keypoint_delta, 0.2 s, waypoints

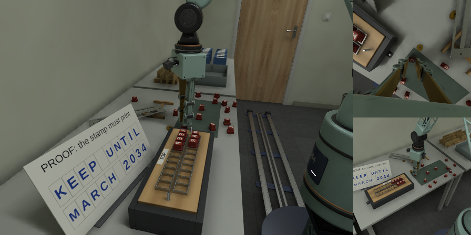R 42 358 744, 1 100 0, -31 0 95, 27. Base. Camera 413, 1 43 90, 100 -3 0

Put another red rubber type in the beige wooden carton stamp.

R501512499499500500499500500
